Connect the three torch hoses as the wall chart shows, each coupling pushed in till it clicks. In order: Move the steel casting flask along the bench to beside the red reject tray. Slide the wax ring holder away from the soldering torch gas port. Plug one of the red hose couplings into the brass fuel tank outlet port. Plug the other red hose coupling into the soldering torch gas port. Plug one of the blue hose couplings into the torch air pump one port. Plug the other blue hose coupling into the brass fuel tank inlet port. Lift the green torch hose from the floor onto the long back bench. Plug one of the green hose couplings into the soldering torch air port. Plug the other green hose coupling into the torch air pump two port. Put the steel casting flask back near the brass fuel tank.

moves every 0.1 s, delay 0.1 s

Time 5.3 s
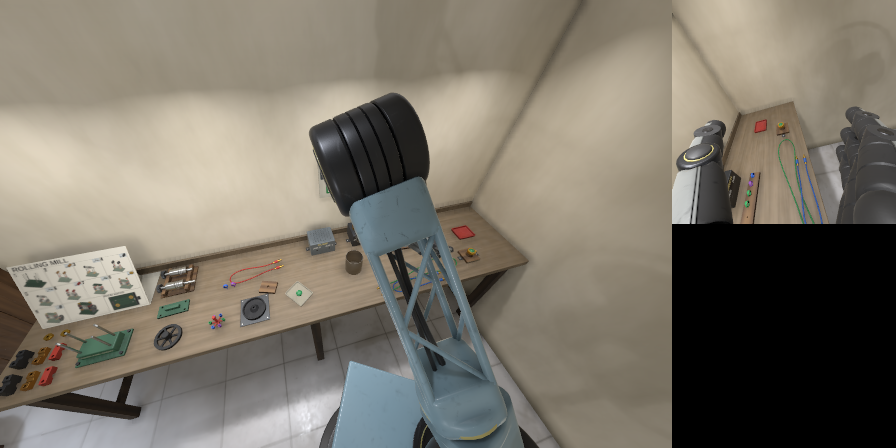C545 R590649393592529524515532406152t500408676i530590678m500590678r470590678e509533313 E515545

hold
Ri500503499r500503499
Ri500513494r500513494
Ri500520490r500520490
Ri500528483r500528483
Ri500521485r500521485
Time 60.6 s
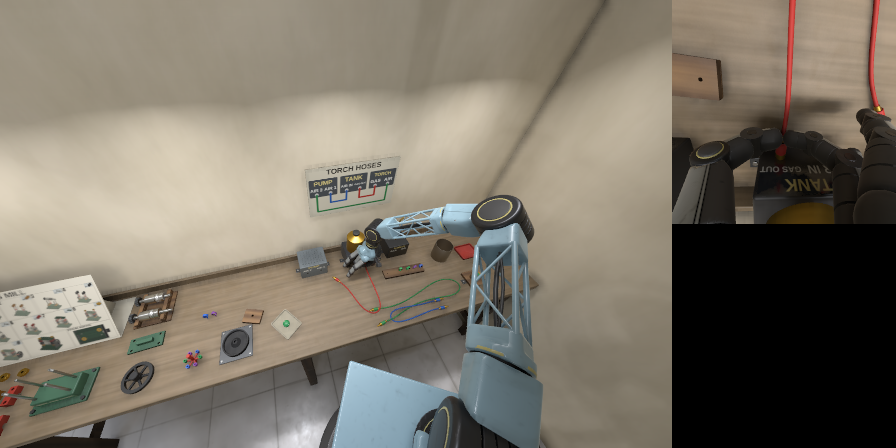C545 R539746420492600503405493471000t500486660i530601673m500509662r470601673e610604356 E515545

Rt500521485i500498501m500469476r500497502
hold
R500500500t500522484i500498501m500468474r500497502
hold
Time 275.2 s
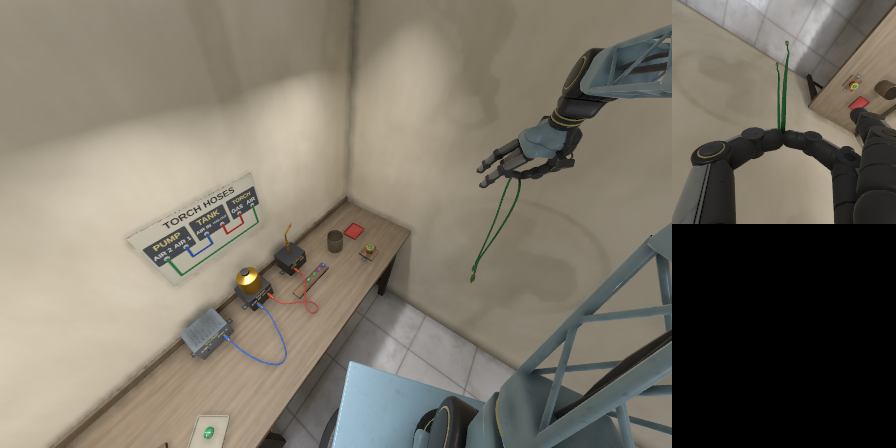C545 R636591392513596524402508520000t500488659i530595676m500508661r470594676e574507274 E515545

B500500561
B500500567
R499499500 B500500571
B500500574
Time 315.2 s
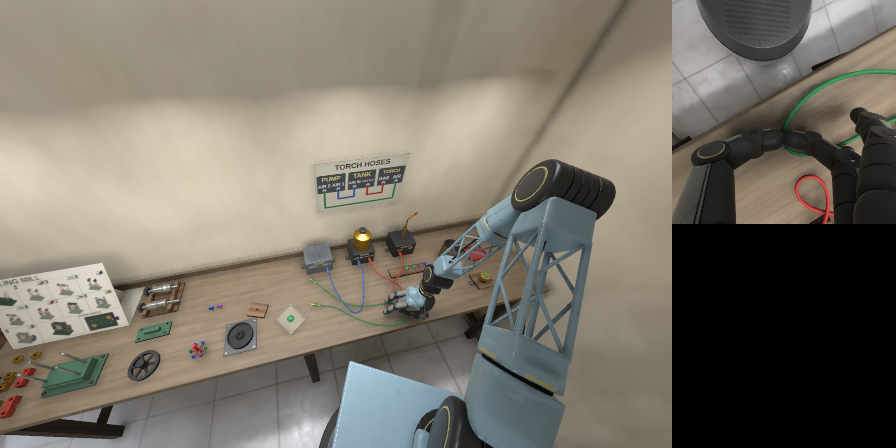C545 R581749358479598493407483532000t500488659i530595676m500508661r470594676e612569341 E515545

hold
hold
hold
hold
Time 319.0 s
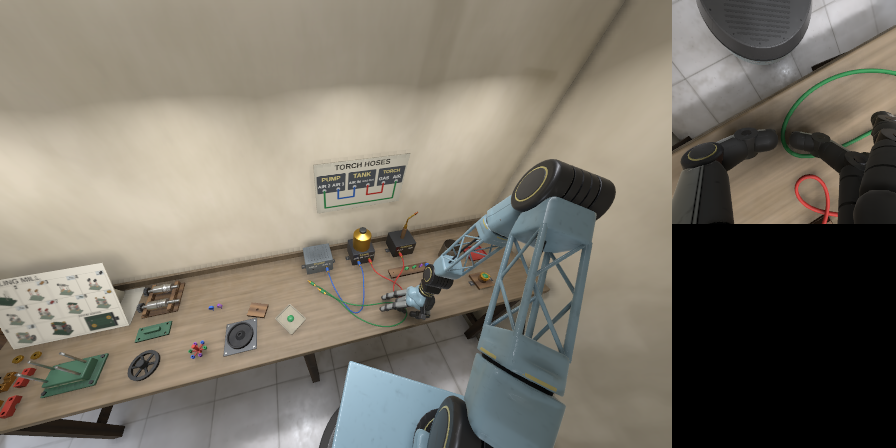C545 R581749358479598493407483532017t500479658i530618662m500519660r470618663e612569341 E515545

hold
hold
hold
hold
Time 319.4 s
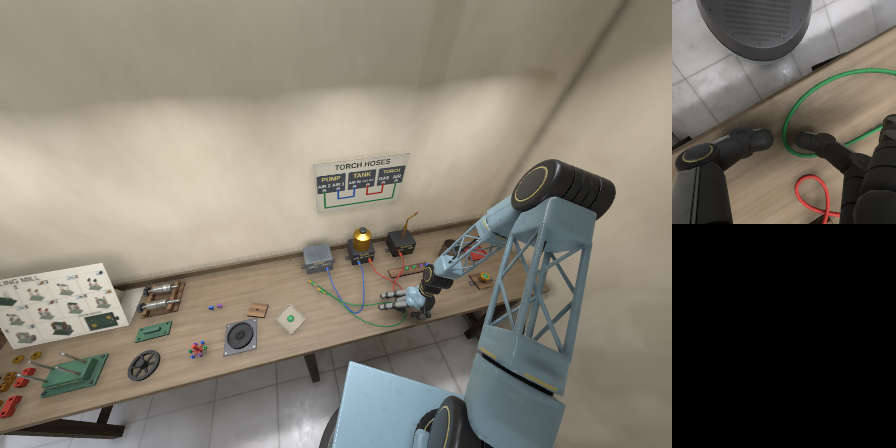C545 R581749358479598493407483532024t500475658i530624657m500523660r470625657e612569341 E515545

hold
R503491500
R503481501e498483490
R497471505e492475488
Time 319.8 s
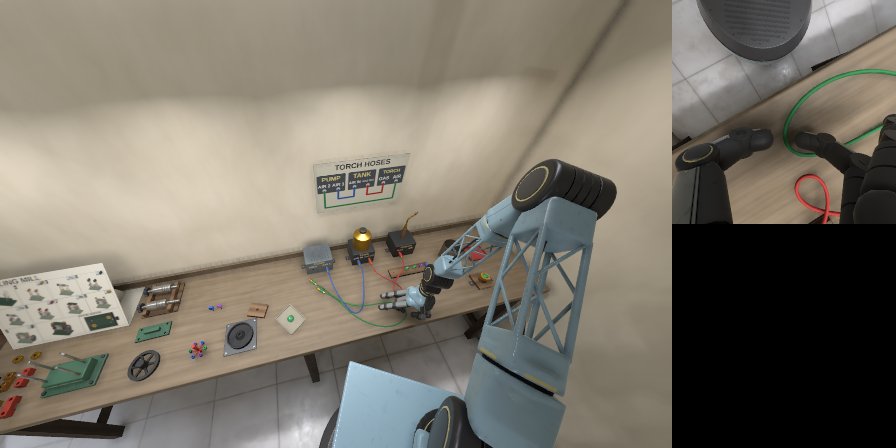C545 R582748358479598492407483532024t500475658i530624657m500523660r470625657e612568340 E515545

R487467510e486473489
R472470515500499500500e475475496
R459475518501497500500
R451479519503495499500
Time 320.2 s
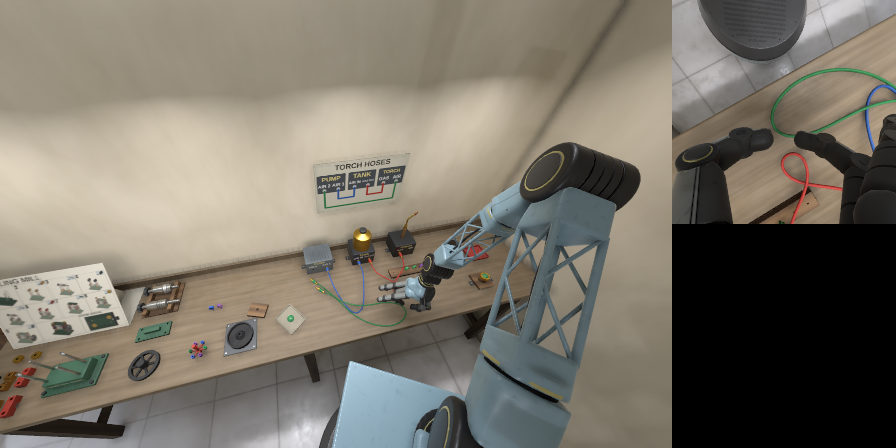C544 R576735362479598493407483531024t500475658i530624657m500523660r470625657e606557337 E515545

R450480518504494499500
R450481517504494499500
R450482518504493499500
R449484518505493499500
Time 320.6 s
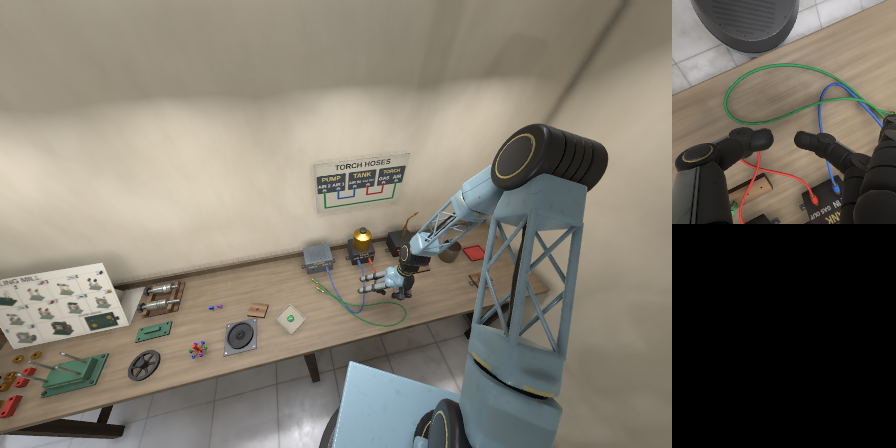C545 R555726371481598496404483523024t500475658i530624657m500523660r470625657e588550338 E515545

R448487518505493498500
R448491517505493498500
R447494517505493498500
R446499516505493499500
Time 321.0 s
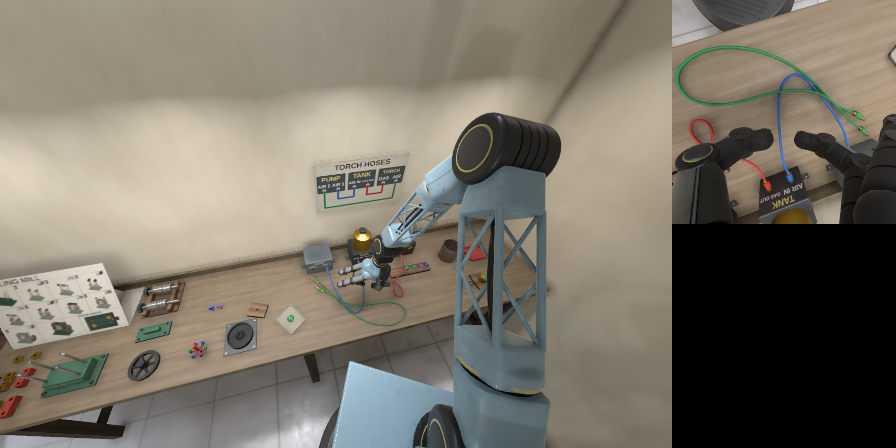C544 R533720379484599501402484511024t500475658i530624657m500523660r470625657e568546340 E515545

R446503515504493499500
R447508514504493498500
R447510515505493498500
R447512514505493498500
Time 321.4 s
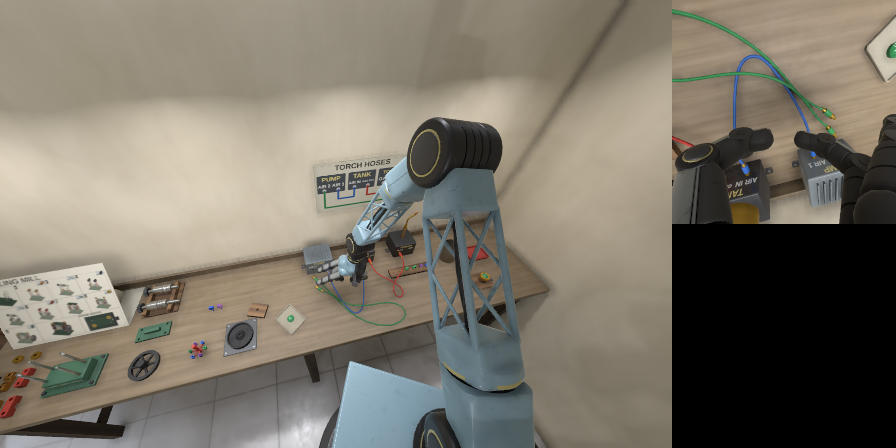C545 R510721386486599505401486500024t500475658i530624657m500523660r470625657e547548342 E515545

R449514513505493498500
R454516512504494498500t500498500m500502500
R460516512503496498500
R469516510503498499500e465518500
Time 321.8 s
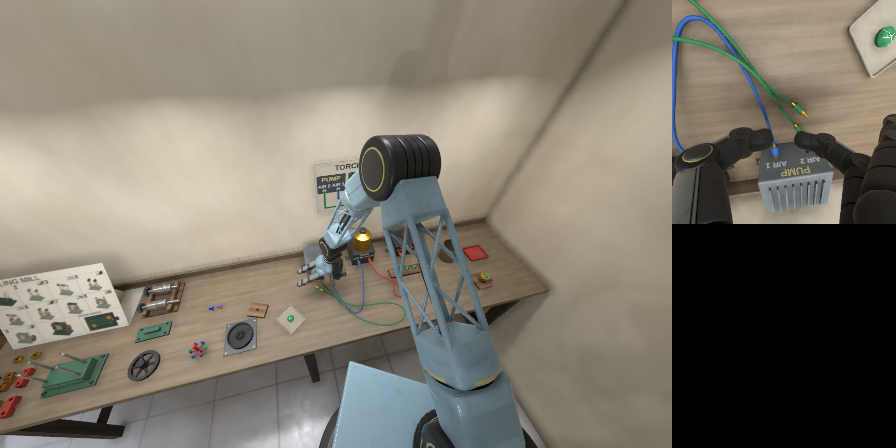C545 R488727392489599510401490489025t500475658i530624657m500523660r470625657e526556344 E515545

R476515508502499500500e474516501
R483512505
R490509504
R496504502
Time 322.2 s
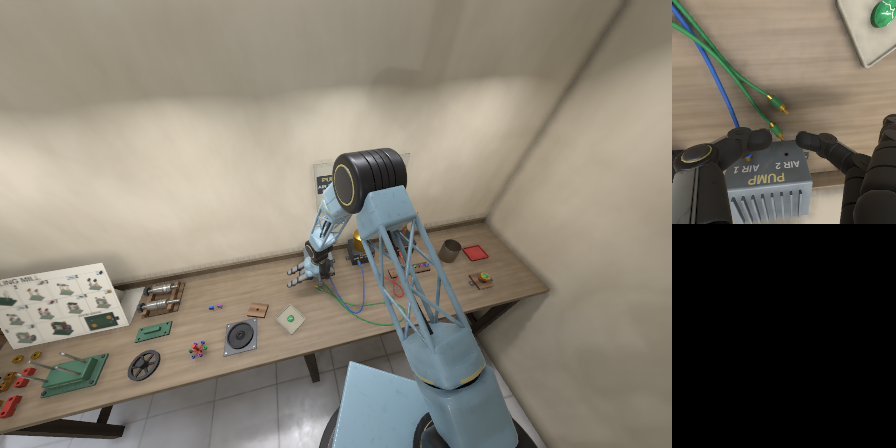C545 R477734396490599512401491487028t500473658i530624657m500525661r470625657e515563344 E515545

R499501500
hold
hold
hold
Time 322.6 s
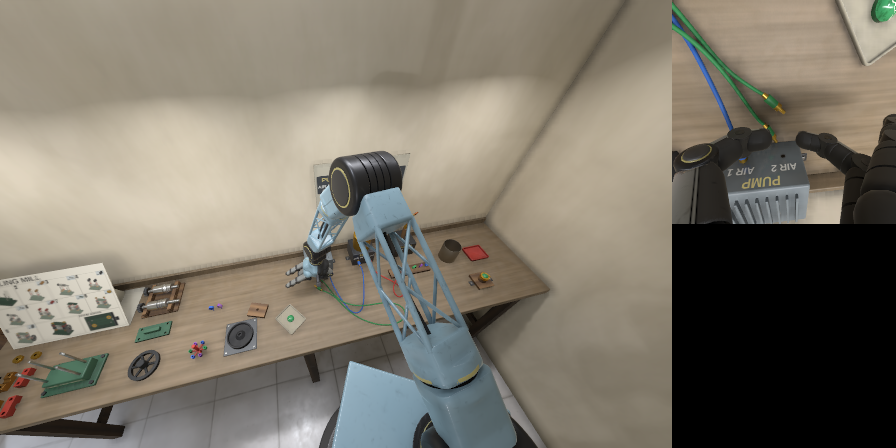C545 R475735396490599512401491487028t500473658i530624657m500525661r470625657e514564345 E515545

hold
hold
hold
hold
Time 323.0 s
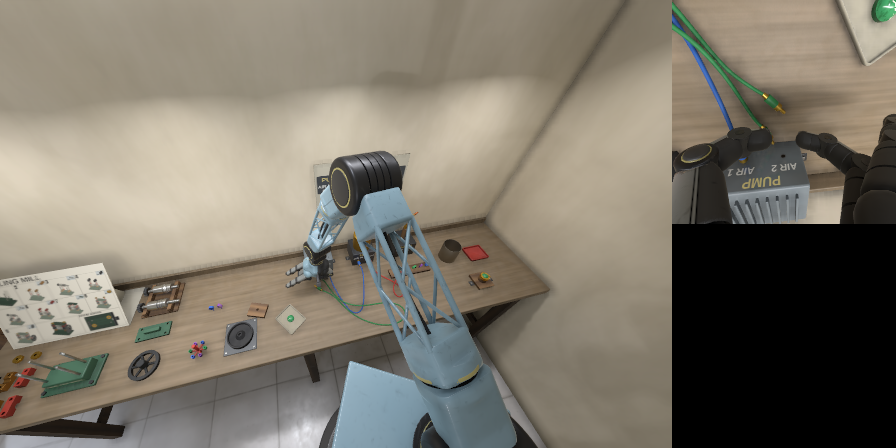C545 R475735396489599512401491487028t500473658i530624657m500525661r470625657e514564345 E515545

hold
hold
hold
hold
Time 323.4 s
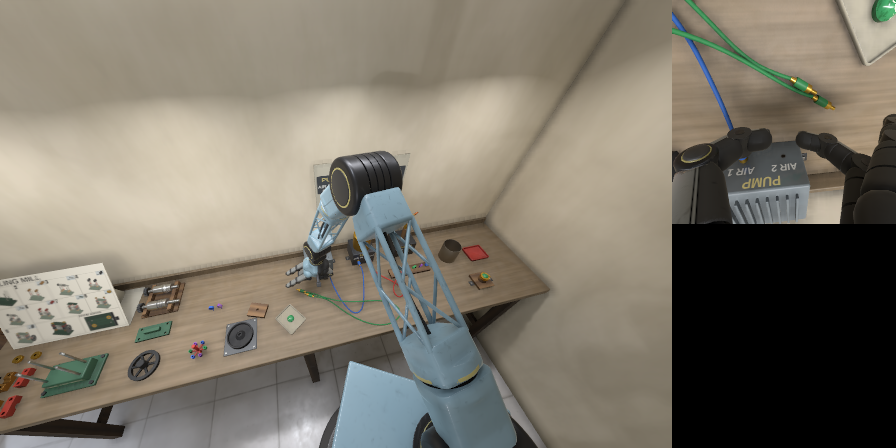C545 R475735396489599512401491487028t500473658i530624657m500525661r470625657e514564345 E515545

hold
hold
hold
hold
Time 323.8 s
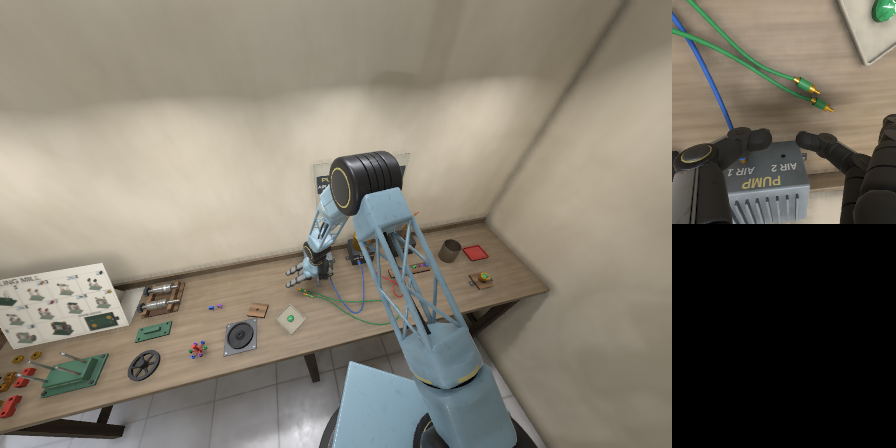C545 R475735396489599512401491487028t500473658i530624657m500525661r470625657e514564345 E515545

hold
hold
hold
hold
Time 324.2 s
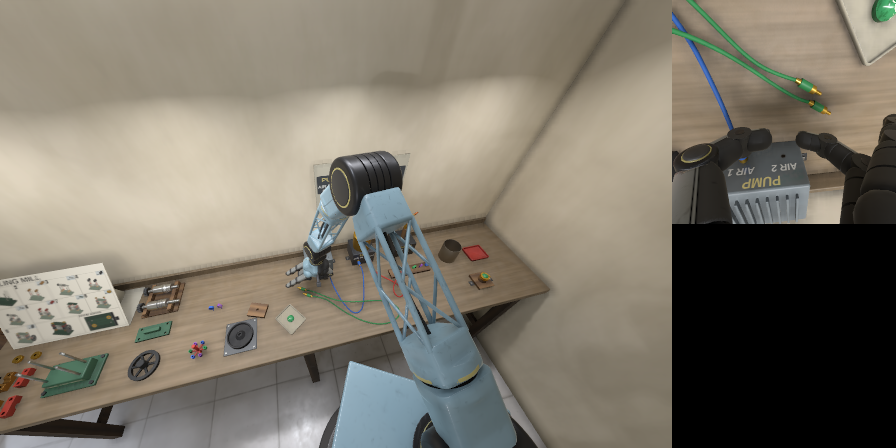C545 R475735396489599512401491487028t500473658i530624657m500525661r470625657e514564345 E515545

hold
hold
hold
hold
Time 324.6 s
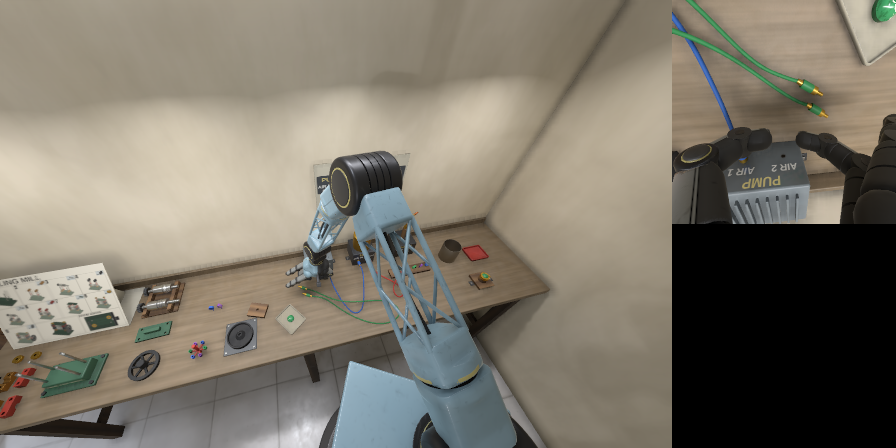C545 R475735396489599512401491487028t500473658i530624657m500525661r470625657e514564345 E515545

hold
hold
hold
hold
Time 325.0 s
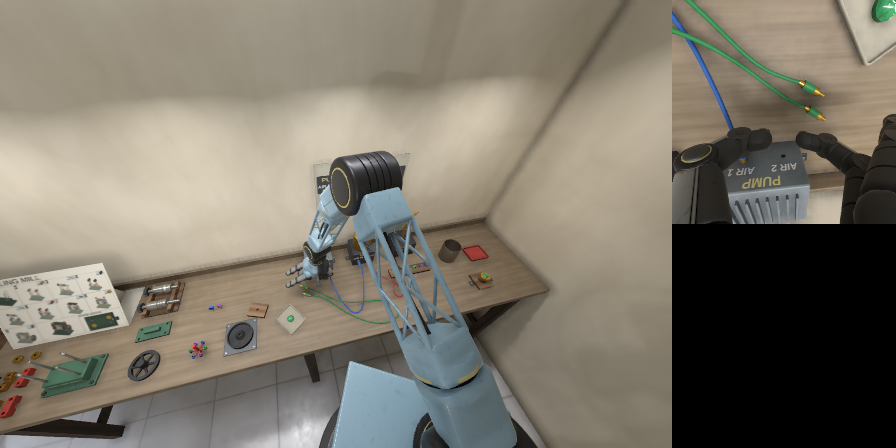C545 R475735396489599512401491487028t500473658i530624657m500525661r470625657e514564345 E515545

hold
hold
hold
hold
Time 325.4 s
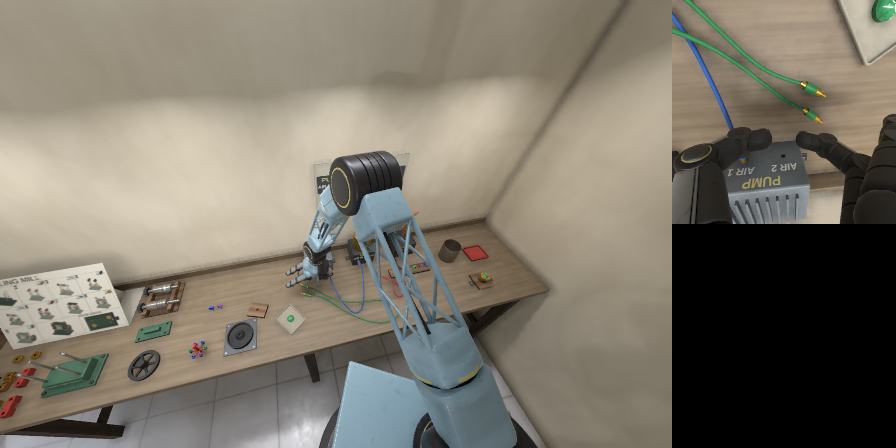C545 R475735396489599512401491487028t500473658i530624657m500525661r470625657e514564345 E515545

hold
hold
hold
hold
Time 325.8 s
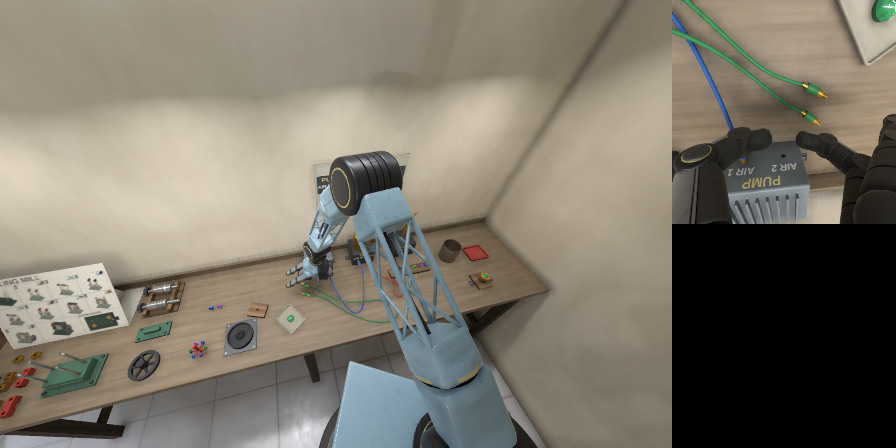C545 R475735396489599512401491487028t500473658i530624657m500525661r470625657e514564345 E515545

hold
hold
hold
hold
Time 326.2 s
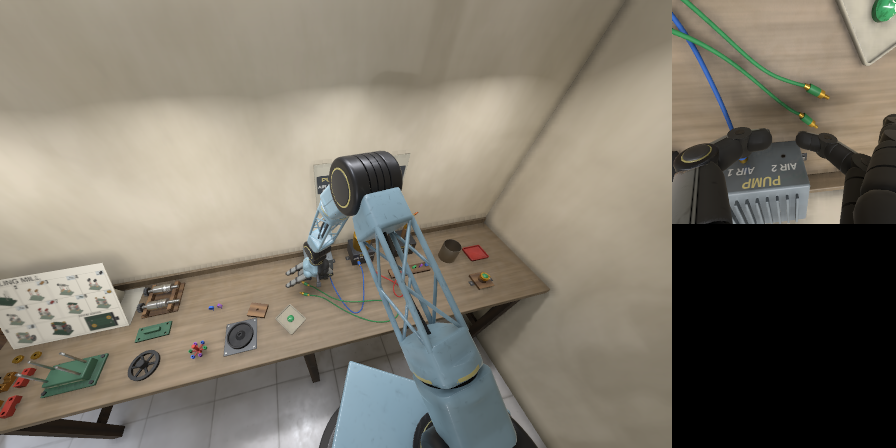C545 R475735396489599512401491487028t500473658i530624657m500525661r470625657e514564345 E515545

hold
hold
hold
hold
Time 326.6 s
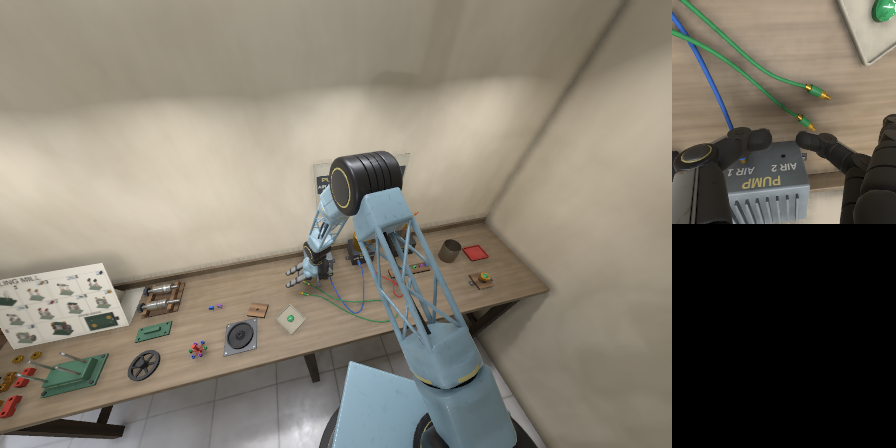C545 R475735396489599512401491487028t500473658i530624657m500525661r470625657e514564345 E515545

hold
hold
hold
hold
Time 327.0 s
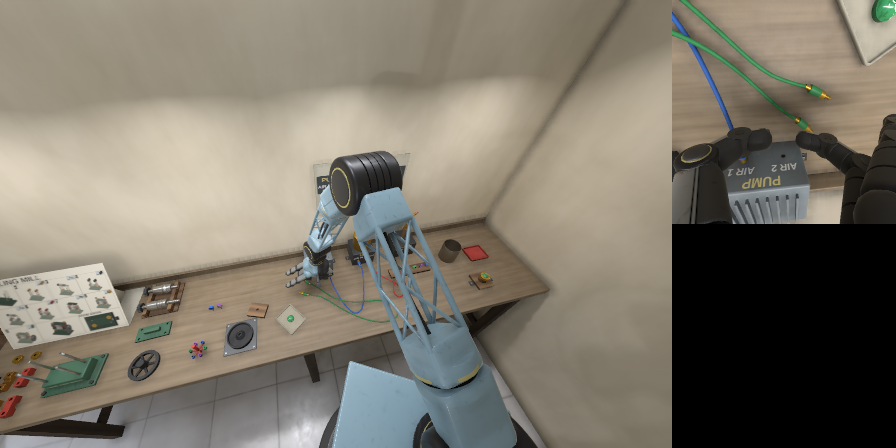C545 R475735396489599512401491487028t500473658i530624657m500525661r470625657e514564345 E515545

hold
hold
hold
hold
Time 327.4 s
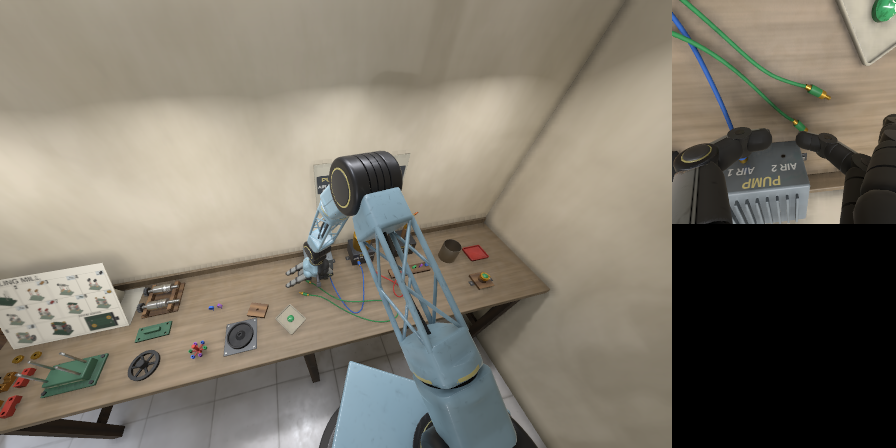C545 R475735396489599512401491487028t500473658i530624657m500525661r470625657e514564345 E515545

hold
hold
hold
hold
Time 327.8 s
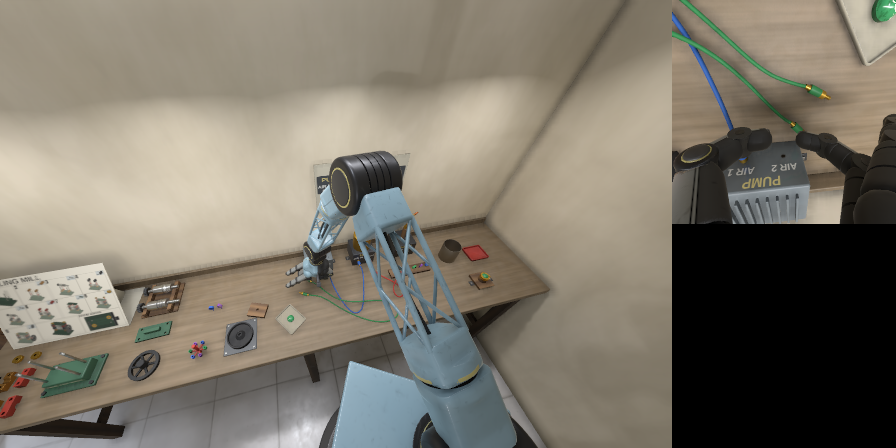C545 R475735396489599512401491487028t500473658i530624657m500525661r470625657e514564345 E515545

hold
hold
hold
hold
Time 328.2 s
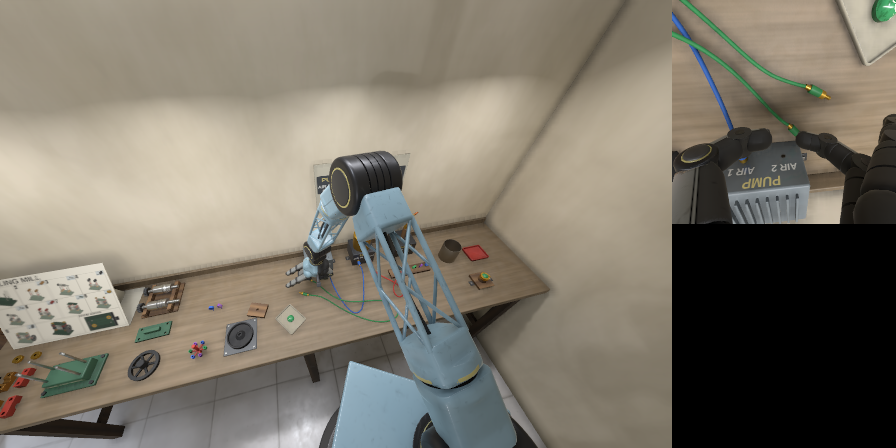C545 R475735396489599512401491487028t500473658i530624657m500525661r470625657e514564345 E515545

hold
hold
hold
hold
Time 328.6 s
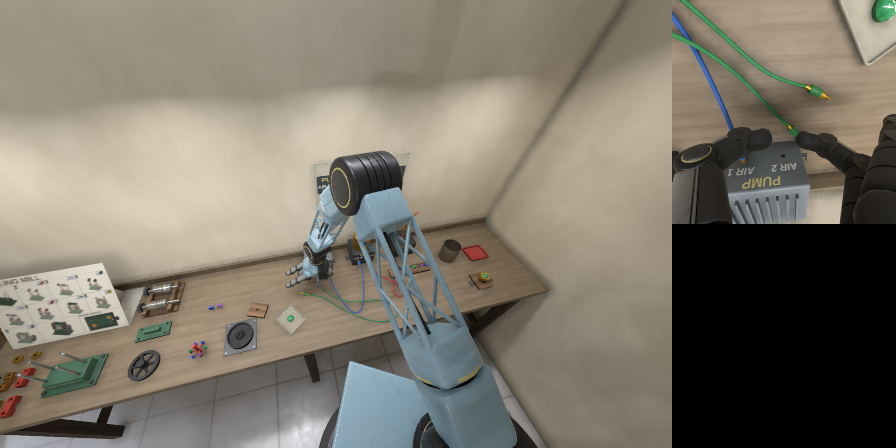C545 R475735396489599512401491487028t500473658i530624657m500525661r470625657e514564345 E515545

hold
hold
hold
hold
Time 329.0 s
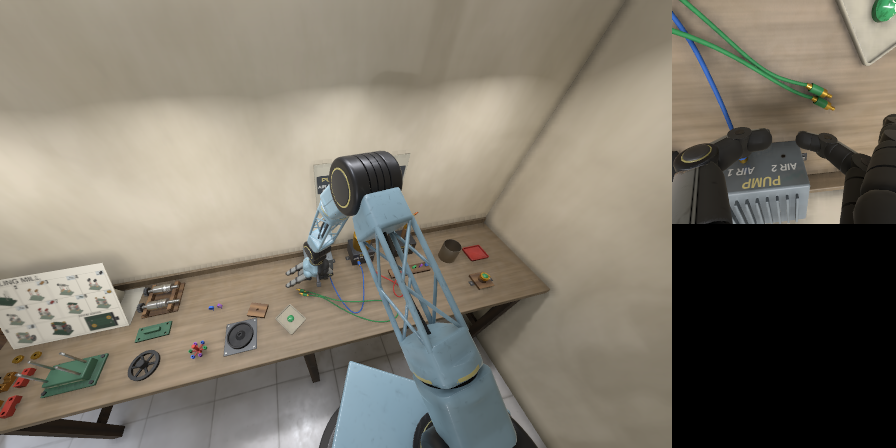C545 R475735396489599512401491487028t500473658i530624657m500525661r470625657e514564345 E515545

hold
hold
hold
hold
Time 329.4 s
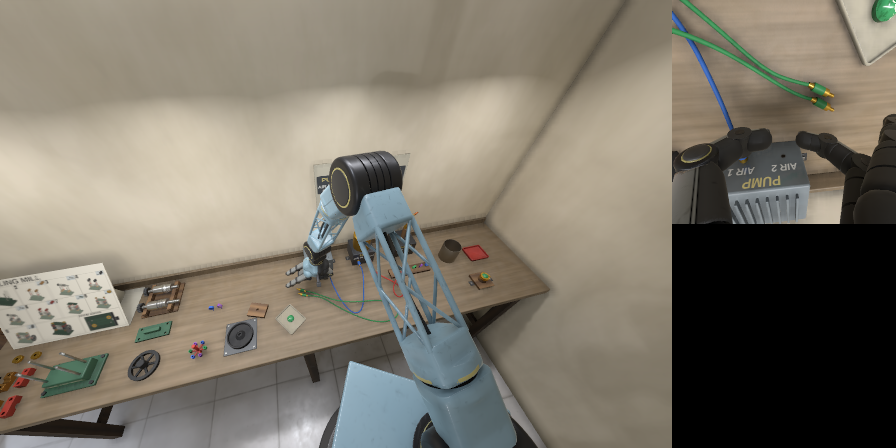C545 R475735396489599512401491487028t500473658i530624657m500525661r470625657e514564345 E515545

hold
hold
hold
hold
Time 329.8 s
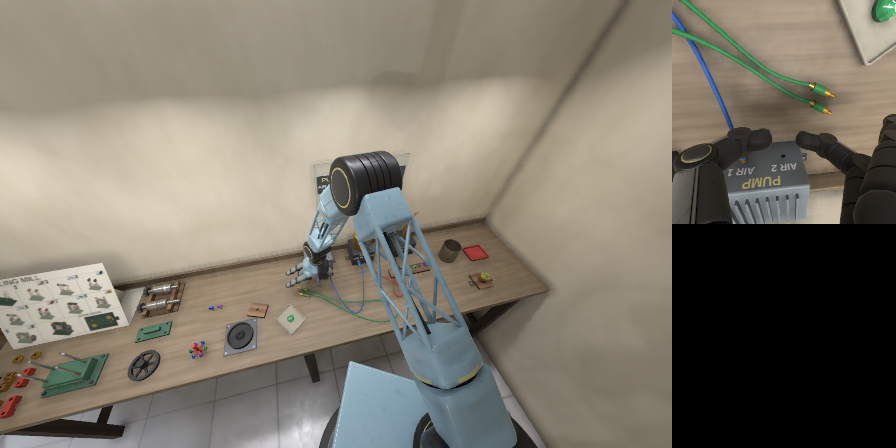C545 R475735396489599512401491487028t500473658i530624657m500525661r470625657e514564345 E515545

hold
hold
hold
hold
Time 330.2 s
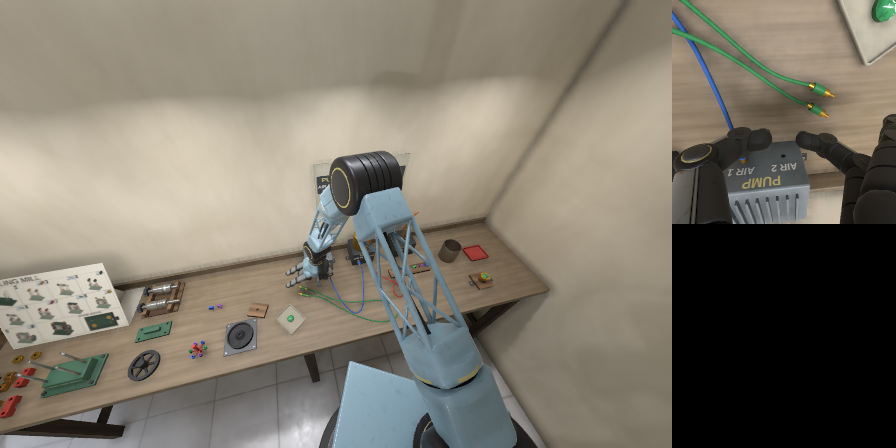C545 R475735396489599512401491487028t500473658i530624657m500525661r470625657e514564345 E515545

hold
hold
hold
hold
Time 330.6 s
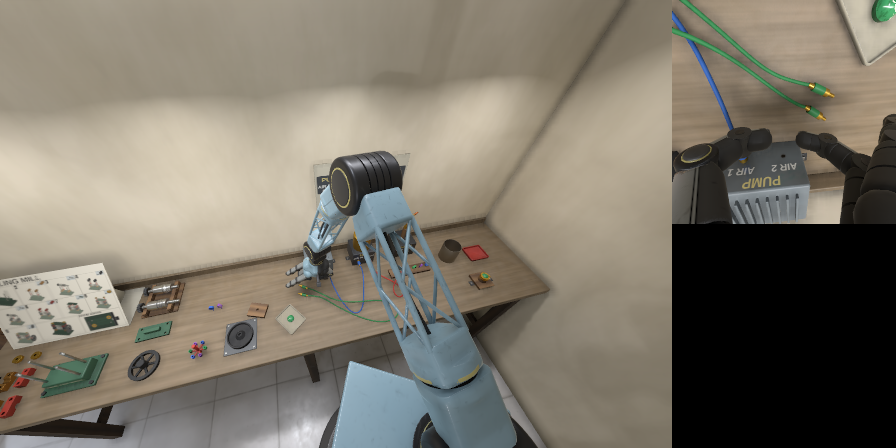C545 R475735396489599512401491487028t500473658i530624657m500525661r470625657e514564345 E515545

hold
hold
hold
hold
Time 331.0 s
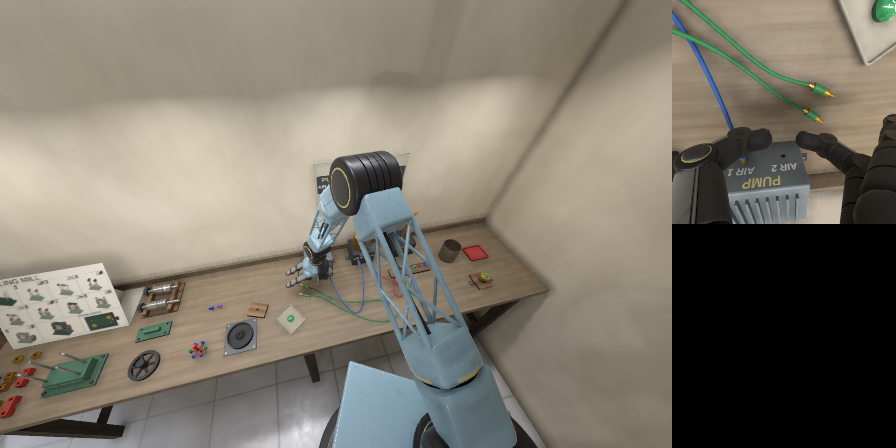C545 R475735396489599512401491487028t500473658i530624657m500525661r470625657e514564345 E515545

hold
hold
hold
hold
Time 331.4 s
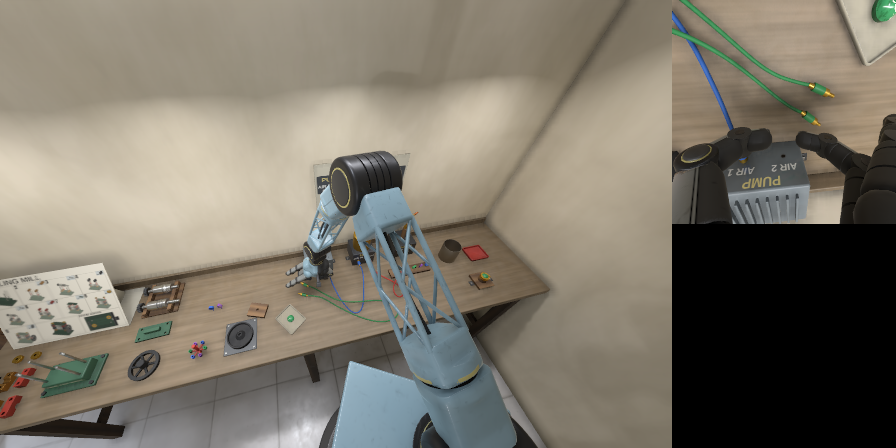C545 R475735396489599512401491487028t500473658i530624657m500525661r470625657e514564345 E515545

hold
hold
hold
hold
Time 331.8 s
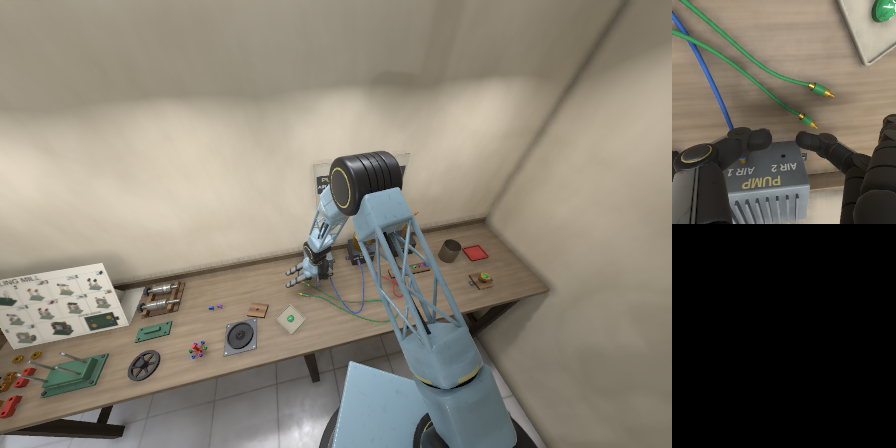C545 R475735396489599512401491487028t500473658i530624657m500525661r470625657e514564345 E515545

hold
hold
hold
hold
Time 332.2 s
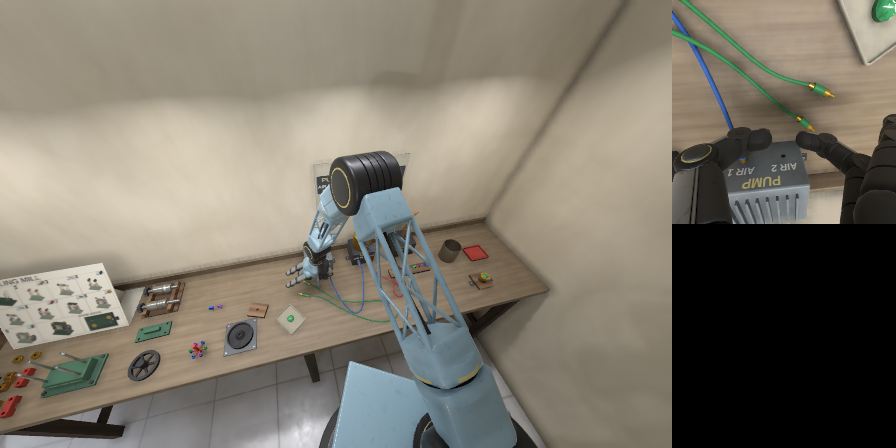C545 R475735396489599512401491487028t500473658i530624657m500525661r470625657e514564345 E515545

hold
hold
hold
hold
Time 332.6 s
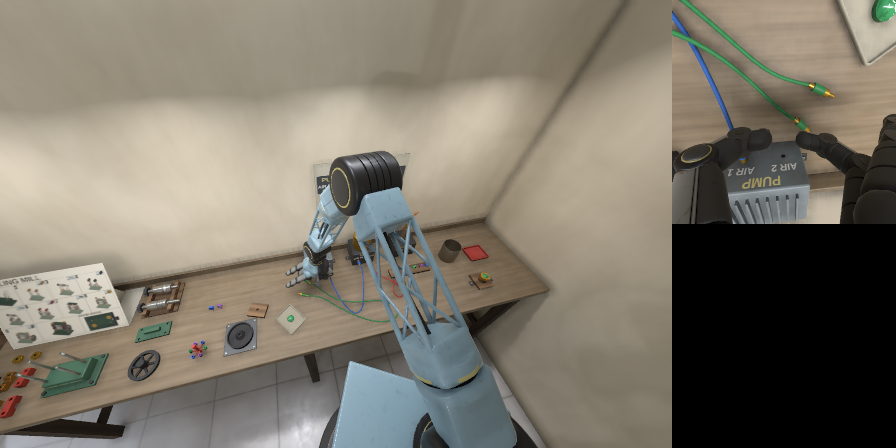C545 R475735396489599512401491487028t500473658i530624657m500525661r470625657e514564345 E515545

hold
hold
hold
hold
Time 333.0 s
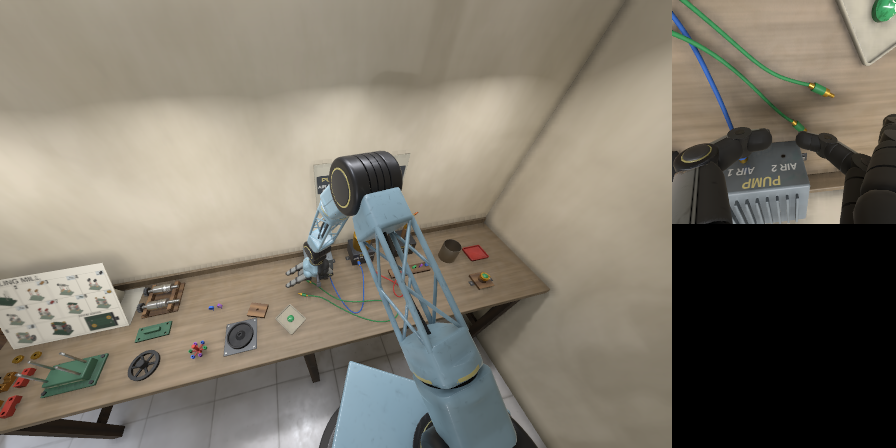C545 R475735396489599512401491487028t500473658i530624657m500525661r470625657e514564345 E515545

hold
hold
hold
hold
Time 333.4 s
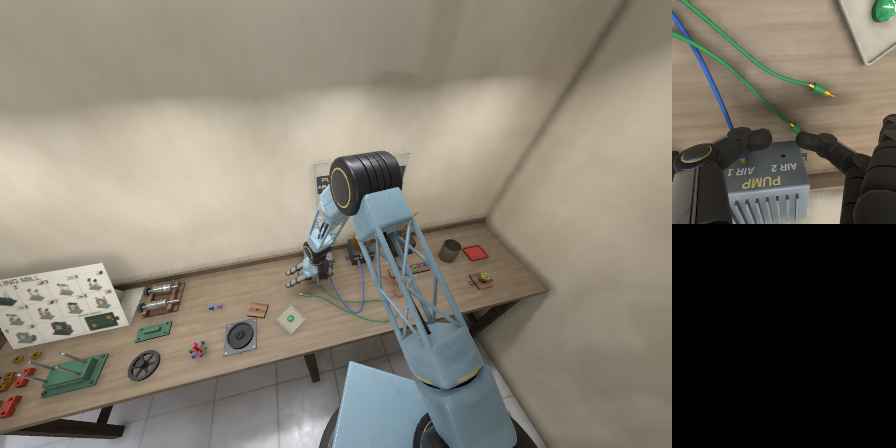C545 R475735396489599512401491487028t500473658i530624657m500525661r470625657e514564345 E515545

hold
hold
hold
hold
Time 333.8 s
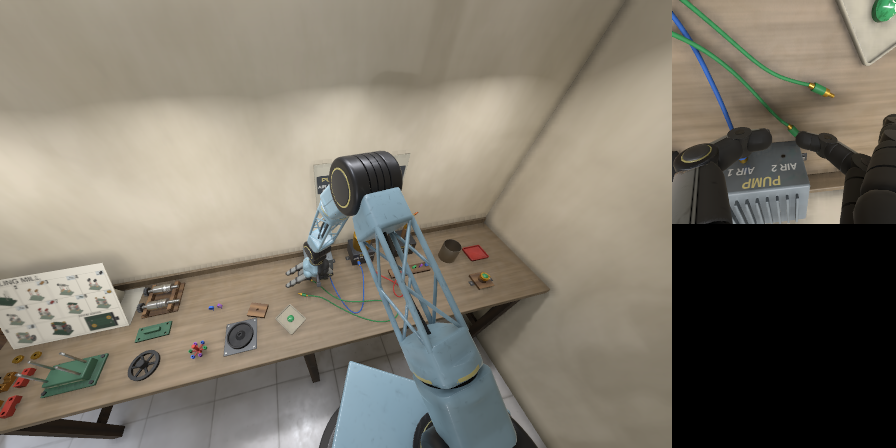C545 R475735396489599512401491487028t500473658i530624657m500525661r470625657e514564345 E515545

hold
hold
hold
R500500500500499500500t500501500m500499500
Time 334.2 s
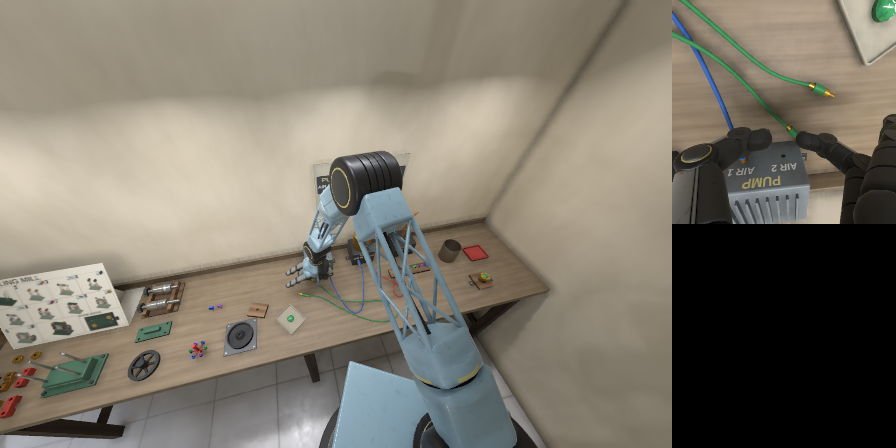C545 R475735396489599512401491487028t500473658i530624657m500525661r470625657e514564345 E515545

R498503502500493499500t500505500m500496500
R497506504501488498500t500503499m500497498
R496508504501485498500t500506498i500497503m500492496r500497503
R496507503501483498500t500501500i500500499m500498500r500500499
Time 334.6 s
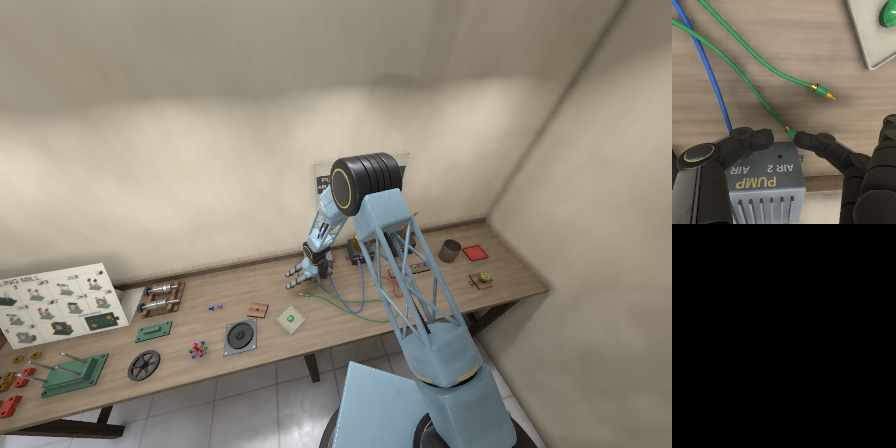C545 R475736397490599512403493478023t500476658i530624657m500522660r470625657e514566346 E515545

R497506503501483498500t500501499i500499500m500497499r500499500
R497506503501483498500t500505498i500496503m500491497r500497503
R497507503501483498500t500499501i500502499m500501501r500502499
R498507503501483498500t500503499i500499501m500496499r500498502
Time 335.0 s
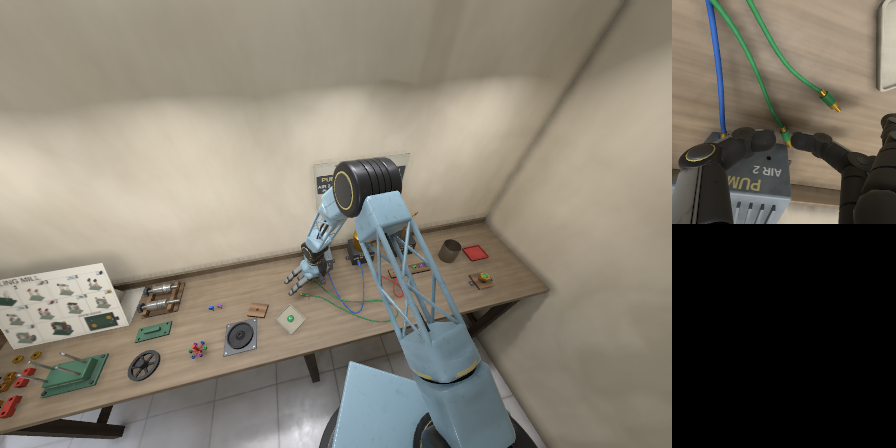C545 R473739398491599510411496454014t500479657i530622659m500517658r470623658e516570349 E515545

R498508503501484498500t500498502i500503498m500505503r500502498
R498509502501486498500t500499501
R499512502500491499500
R499514503r500504496
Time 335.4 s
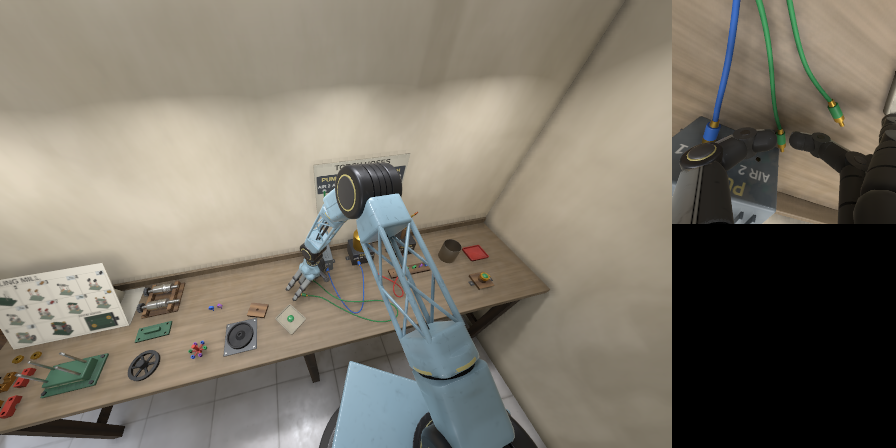C545 R472743399492599509425500434015t500479658i530624657m500518659r470622660e517574352 E515545

R500514502
R499510501
Rr500504496
R501501500
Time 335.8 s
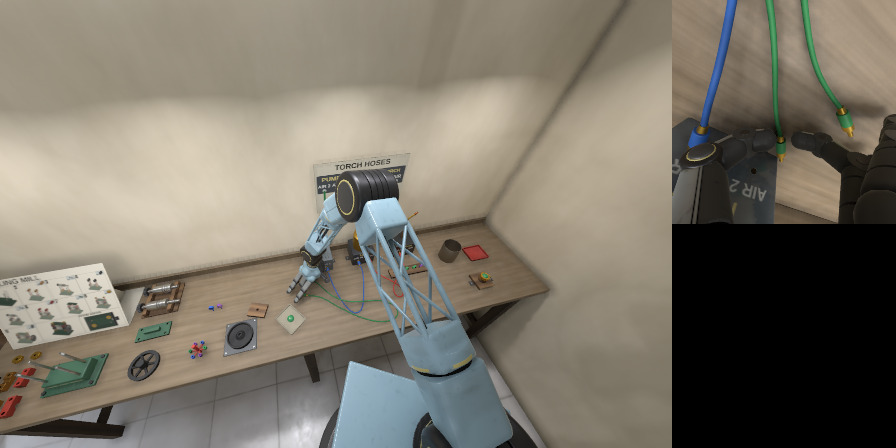C545 R472748400492599509427500432017t500479658i530625657m500519660r470622660e517579354 E515545

hold
hold
R500502500
R500505500
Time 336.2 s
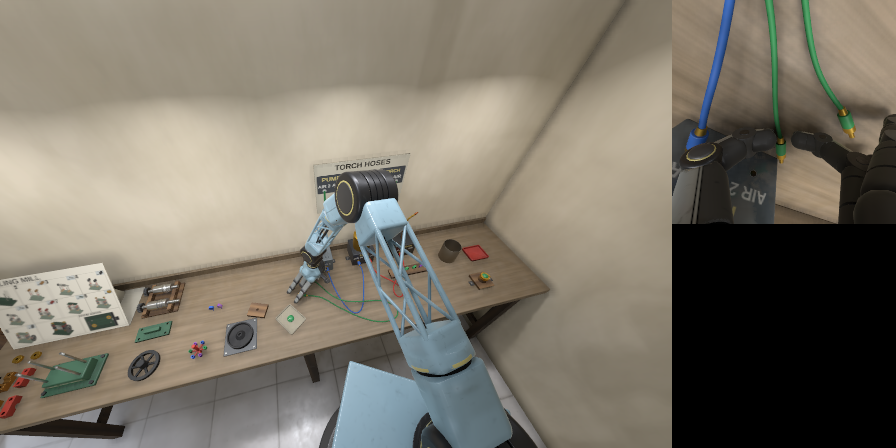C545 R472749400491599509427500432017t500478658i530625657m500519660r470622660e517579354 E515545

R500506499501500500500
R501504499
hold
R500500500
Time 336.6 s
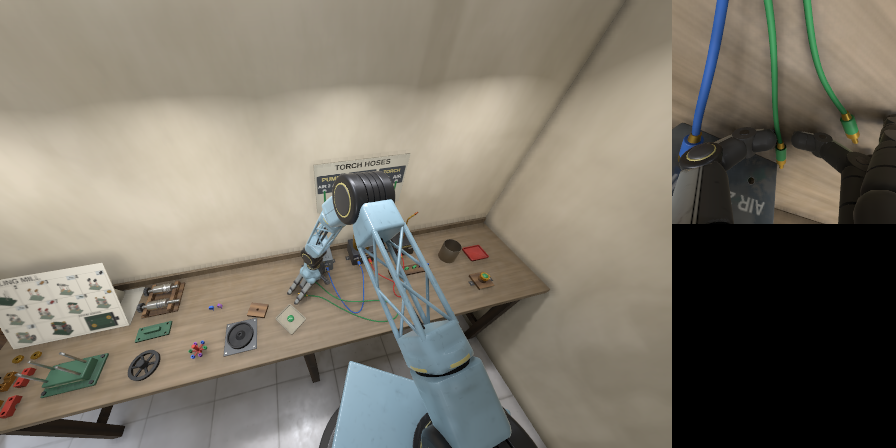C544 R472751400492599510427500432017t500478658i530625657m500519660r470622660e516581354 E515545

Rt500502500m500498500r500503497
Rt500505500m500495500
hold
Rt500504500m500495500
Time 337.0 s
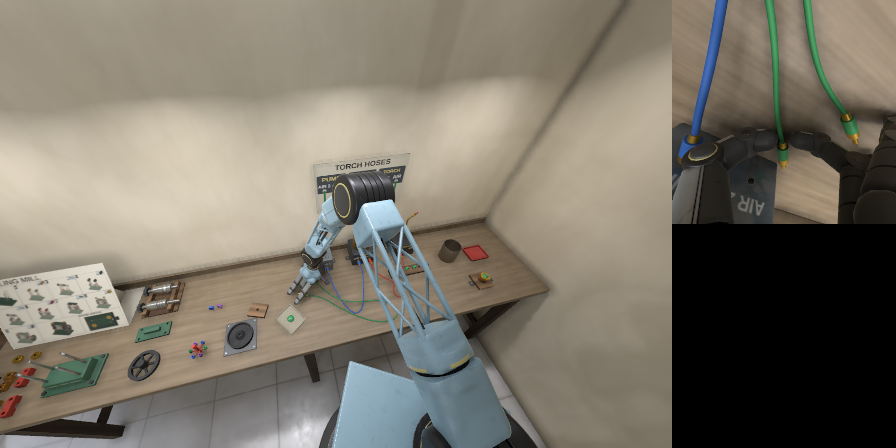C545 R472751400492599510427500432012t500481658i530625657m500516660r470621660e515581354 E515545

Rt500504500m500495500
Rm500495500
Rt500504500m500495500
Rt500504500m500494500
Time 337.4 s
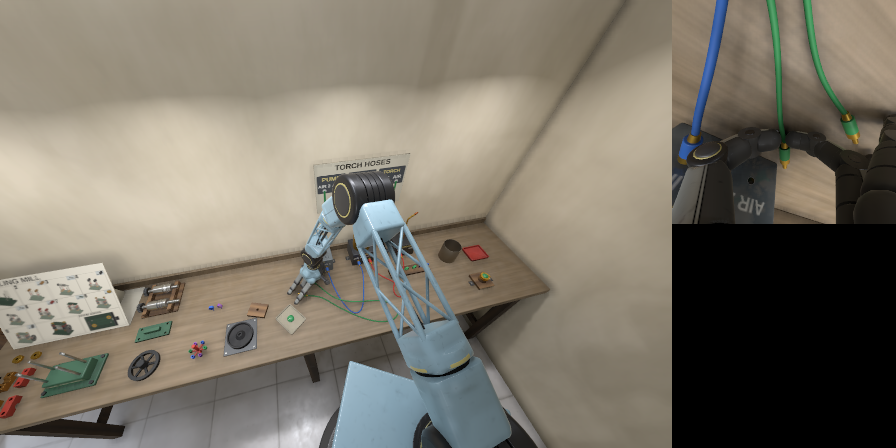C545 R472751400492599510427500432004t500484658i530625657m500512661r470621660e515581354 E515545

Rt500505499m500494499
Rt500503498i500499501m500494497r500503497
Rt500508495i500496504m500487492r500500499
Rt500512492i500493506m500480487r500497503
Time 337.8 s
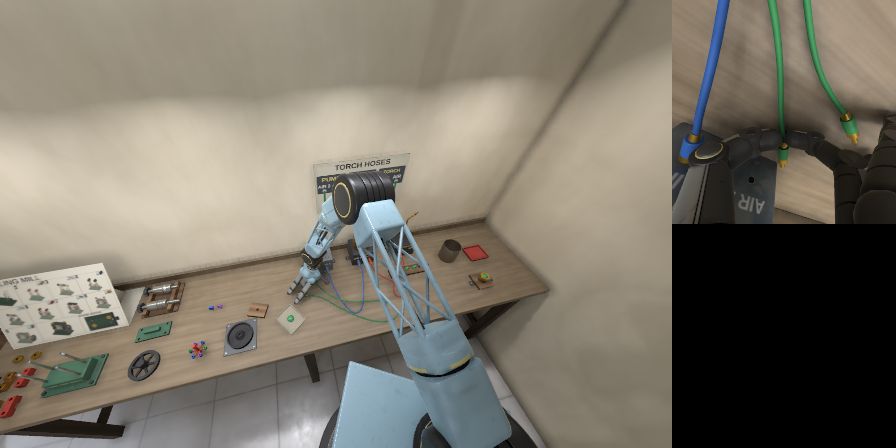C545 R472751400492599510427500432002t500485659i530624657m500511661r470620661e515580354 E515545

Rt500513492i500492507m500480487r500494505
Rt500510494i500492506m500484490r500494505
Rt500511494i500492506m500483489r500493505
Rt500512493i500492506m500482488
